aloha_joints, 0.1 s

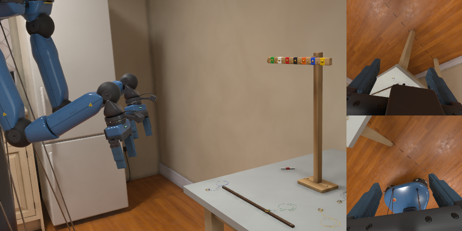R joints -6 8 109 1 -107 -167, 497 -167 183, 16 3 -99, -11 -99 -5, 94. L joints -2 3 113 13 -103 166, 481 156 183, 21 -22 -95, 36 92 -13, 94. Torso joints 786. Base. Camera 823 -1349 559, -13 97 -20, 99 12 -7
[-0.030, 0.051, 1.970, 0.221, -1.794, 2.892, 1.00, -0.108, 0.132, 1.896, 0.014, -1.865, -2.912, 1.00, 0.786, 0.000, 0.000, 0.000]

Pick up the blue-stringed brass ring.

[-0.030, 0.055, 1.962, 0.221, -1.792, 2.891, 1.00, -0.107, 0.136, 1.887, 0.015, -1.862, -2.913, 1.00, 0.786, 0.018, 0.001, -0.015]
